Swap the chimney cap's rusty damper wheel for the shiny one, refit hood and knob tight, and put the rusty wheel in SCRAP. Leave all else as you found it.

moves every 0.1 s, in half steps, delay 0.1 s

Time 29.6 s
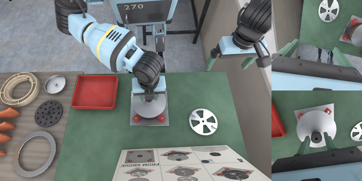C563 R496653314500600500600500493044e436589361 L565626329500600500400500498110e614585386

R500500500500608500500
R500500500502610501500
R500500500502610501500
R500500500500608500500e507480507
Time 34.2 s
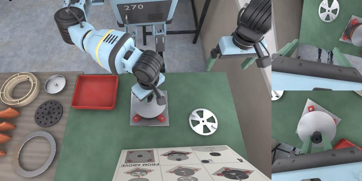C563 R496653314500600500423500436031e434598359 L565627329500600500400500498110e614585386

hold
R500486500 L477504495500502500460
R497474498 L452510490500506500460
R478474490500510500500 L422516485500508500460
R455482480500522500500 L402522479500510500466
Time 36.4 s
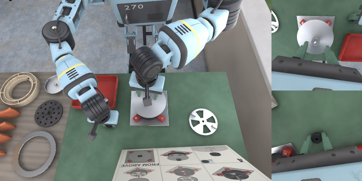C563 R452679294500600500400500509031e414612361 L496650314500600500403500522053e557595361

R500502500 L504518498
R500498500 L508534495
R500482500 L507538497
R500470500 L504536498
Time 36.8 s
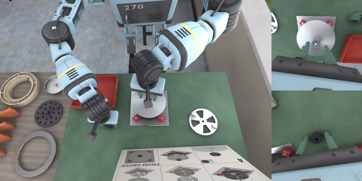C563 R452679294500600500400500509048e414612361 L497654313500600500403500522044e558597361

R500464500 L500522500
R500466500
R500478500
hold
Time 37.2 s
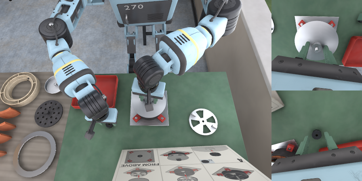C563 R452672294500600499400500509048e413609361 L498659313500600500403500522044e558599361

L501500498
hold
R500500500500500500482 L500500500500500500460
L500500500500500500460
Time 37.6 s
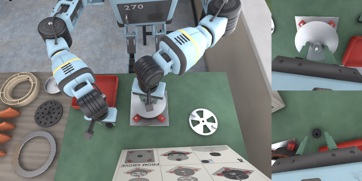C563 R452671294500600500400500509047e413608361 L498659313500600500403500522044e558599361

L500500500500500500460
hold
L500496500
L500480500
L500458500
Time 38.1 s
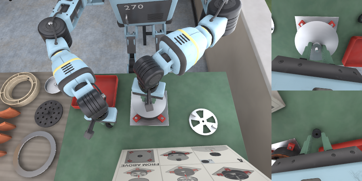C563 R452671294500600500400500509030e413608361 L498658313500600500403500522031e558599361

L500444500
L500440500e496462507
L500440500
R502498501500502500500 L503444502
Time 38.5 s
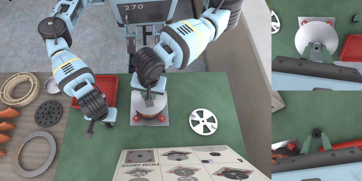C563 R452671294500600500400500509030e413608361 L498648313500600500403500522031e558593362

R516488505500510500500 L520462510
R536476511500520500500 L541482522
R560460518500532500500 L568504535
R577450524500540500500 L588522545
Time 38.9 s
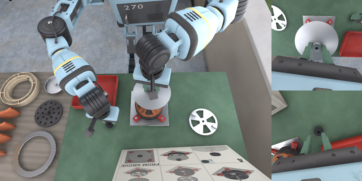C563 R455668296500600500402500517030e414607360 L502639316500600500403500522031e563588363

R585446527500546500500e541462496 L594536550501500498500
R590448527500550500500 L593546551
R587456528500550500500 L591554550
R584466529501546498500 L588562548e595526538
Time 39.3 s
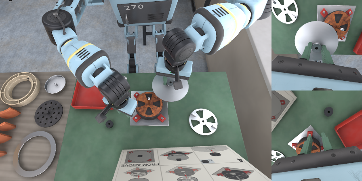C563 R473657301500600499413500550030e423600359 L522647326501600499403501522031e586591367

R564490523501536498500 L577570543e579526537
R540514512500522500500 L564572534e559528531
R517532504500510500500 L537562520
R504536501 L516548508
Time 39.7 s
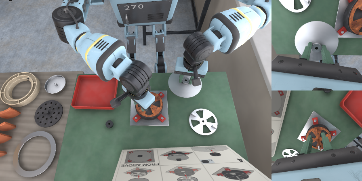C563 R488654306500600499430500571030e432597359 L539662335501600500403501522031e604597375

R499526502 L505534503
L502518501
L500506500
hold
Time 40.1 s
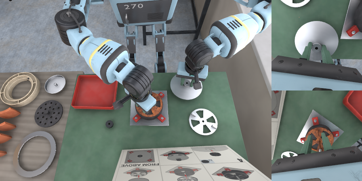C563 R488659306500600499431500572030e433600359 L541670336501600500403501522031e605601376

hold
L500502500500500500517
hold
hold
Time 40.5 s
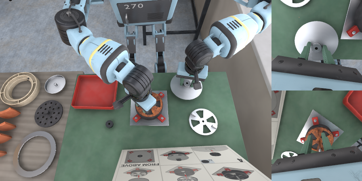C563 R488659306500600499431500572030e433600359 L541670336501600500403501522044e605601375

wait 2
L500498500
L500494500
L500478500
L503462495500496500500
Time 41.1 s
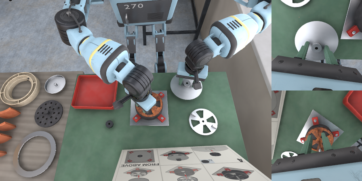C563 R488659306500600499431500572030e433600359 L541670336501600500403501522048e605601376

R500500500 L514460468500478500500
L527468441500456500500
L538482413500438500500
L548490393500424500500e473498483
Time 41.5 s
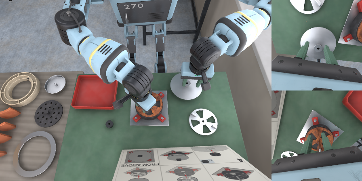C563 R488659306500600499431500572030e433600359 L544662330501600500400501505048e605598376

L549500389500420500500e460504474
L549508389498420499500e449510469
L546516401498430499500
L541522412497438501500
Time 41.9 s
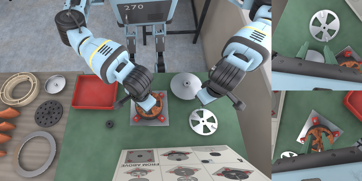C563 R488659306500600499431500572030e432600359 L555662306500600501414501448048e596599370

L531530430498450499500
L519534453498466499500
L509530475498482499500
L505516489498492499500
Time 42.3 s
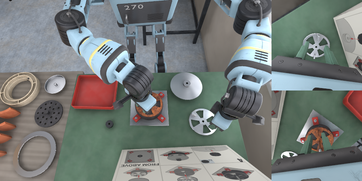C563 R488659306500600499431500572030e432600359 L562667291500600501440501420048e584605364

hold
hold
hold
R497518501500502500491 L506518499500500500473
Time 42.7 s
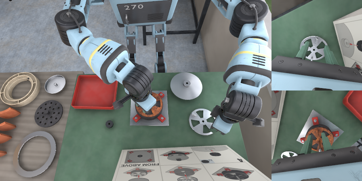C563 R488659306500600499431500572030e432600359 L563669290500600500443500418048e582607364

R496534499 L509534497
R496540499 L507542497
R497532498 L504534498
R498520499 L502522501498502499500
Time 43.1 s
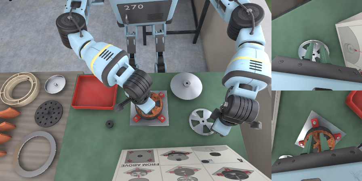C563 R488666306500600499431500573021e432603359 L564676289500600500443500418021e581610364

hold
hold
hold
R500500500500500500479 L500500500500500500479
hold
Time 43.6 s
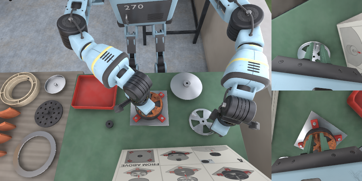C563 R487668306500600499431500573021e432605359 L565678290501600500442500418021e582611364

hold
hold
R500496500
R500478500
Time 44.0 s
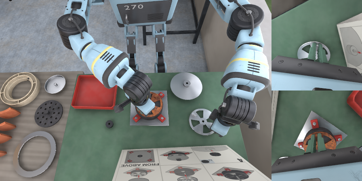C563 R487668306500600499431500573008e432605359 L565678290501600500442500418008e582611364

R500454500 L500496500
R500440500 L496476502500496500500
R500434500 L488450507500490500500
R500432500 L460428521499474502500
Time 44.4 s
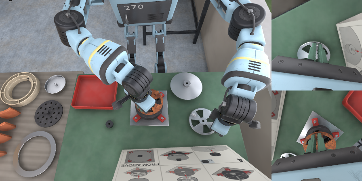C563 R487658306500600499431500572008e432601359 L564675290501600499444500417008e582610364

R496438502 L433418537501456503500
R480456509 L416422548502444501500
R458474513 L406434553502438501500e493448503
R428492522503502499500 L397446555502434501500
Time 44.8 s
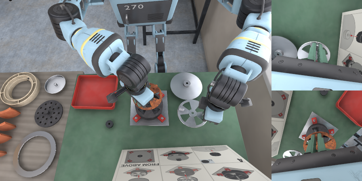C563 R485647307500600499431500573008e430594360 L549659298501600499476499403008e586600365

R408504531e398494517 L396452556502432501500
R396514535e391494524 L395456558501430503500
R395518537 L395464558501428503500
R395522537 L395474558501430503500
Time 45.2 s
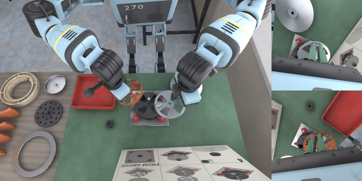C563 R464649313500600499432500573008e409593363 L526649310501600499528499404008e580591365

R396526535 L402486555502434501500
R397530533 L428502541500450500500
R400534533 L458514525499470502500
R408540531 L481510511501484503500
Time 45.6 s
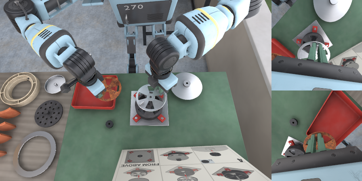C563 R441655321500600499432500573008e388596372 L507648320501600500565499424008e570586364

R419542529e442516546
R444536521 L500498500499500502500
R469530511501500498500
R488520507
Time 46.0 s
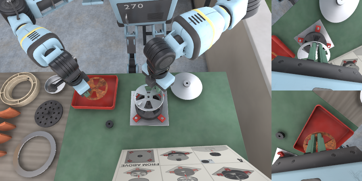C563 R426664326500600500432500573008e375600382 L506649321500600500568500427008e569586364

L501496498
hold
hold
hold
hold
